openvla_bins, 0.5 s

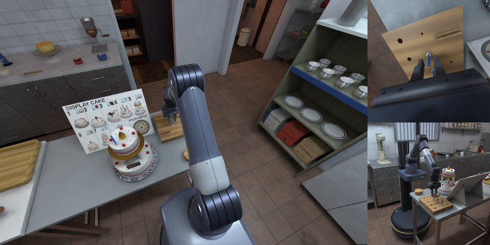R -74 -13 918, 0 65 76, -93 28 -24, 26. Base. Camera 779, 0 -65 -76

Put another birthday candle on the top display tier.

128 136 137 127 128 128 0 128 128 128
